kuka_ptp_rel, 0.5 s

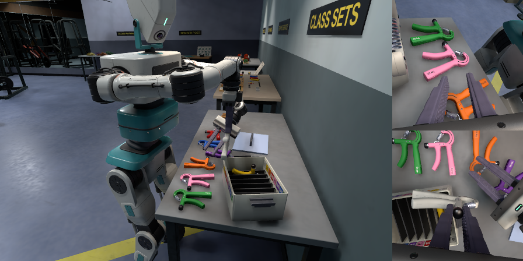R joints 95 5 -87 92 -84 93 78, 396 49 246, 0 0 -100, -15 99 1, 17. L joints 81 53 -113 109 -48 47 118, 302 80 105, -34 -68 -65, -92 11 37, 34. Torso joints 389. Base. Camera 616 -768 606, -38 83 -40, 91 41 -1

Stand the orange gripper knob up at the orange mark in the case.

R: PTP_REL {A1 -0.31, A2 -4.78, A3 -2.83, A4 -19.60, A5 -0.93, A6 -1.48, A7 38.15}
R: GRIP(0.0)
L: PTP_REL {A1 11.30, A2 -18.74, A3 -8.94, A4 12.07, A5 -33.59, A6 2.07, A7 -1.29}
SET_torso({t1 -1.0})
